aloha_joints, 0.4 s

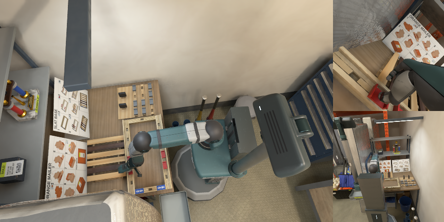R joints -7 78 95 -32 0, 586 82 58, 2 0 -100, 99 12 2, 24, tips 14 19 124, 15 73 125, 7 44 75. Torso joints 895. Base. Camera 265 345 1640, 1 -41 -91, -100 5 -3
[-0.126, 1.368, 1.664, -0.555, 0.003, 0.25, 0.014, 0.019, 0.124, 0.015, 0.073, 0.125, 0.007, 0.044, 0.075, 0.895, 0.000, 0.000, 0.000]

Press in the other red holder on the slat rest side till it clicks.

[-0.126, 1.365, 1.676, -0.565, 0.002, 0.23, 0.016, 0.022, 0.125, 0.015, 0.072, 0.125, 0.007, 0.044, 0.075, 0.894, 0.000, 0.000, 0.000]
